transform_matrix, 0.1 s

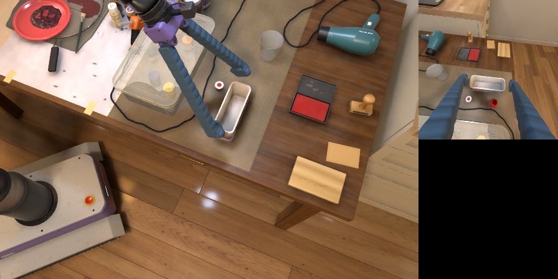R 828 -165 99, 40 -38 -84, -70 -71 -1, 173. Camera 629 -540 875, 12 35 -93, 93 -38 -2
matrix: 0.592 -0.702 0.396 0.828 -0.592 -0.712 -0.378 -0.165 0.547 -0.011 -0.837 0.099; gripper: 0.173

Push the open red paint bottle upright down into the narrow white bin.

matrix: 0.570 -0.727 0.383 0.798 -0.608 -0.687 -0.398 -0.145 0.553 -0.006 -0.833 0.130; gripper: 0.144
